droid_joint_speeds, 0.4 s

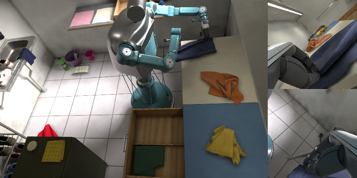R joints 63 -14 -84 88 -122 83 172, 273 169 851, 8 -31 -95, -25 91 -32, 0, tips 12 41 124, 22 47 125, 3 50 125. L joints 20 50 -7 75 117 -72 -86, 477 348 850, 21 -45 -87, -38 78 -50, 0, tips 15 -43 122, 20 -56 124, 4 -55 123. Torso joints 293. Base. Camera 688 -1013 2121, -39 46 -79, 90 36 -24

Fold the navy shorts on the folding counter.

[0.00, 0.00, 0.00, 0.00, 0.00, 0.00, 0.00, 1.00, 0.000, 0.000, 0.000, 0.000, 0.000, 0.000, 0.000, 0.000, 0.000, 0.07, 0.11, -0.15, 0.19, -0.24, 0.10, 0.26, 1.00, -0.004, 0.042, 0.019, 0.000, -0.031, 0.012, 0.000, -0.011, 0.007, 0.000, 0.000, 0.000, 0.000]
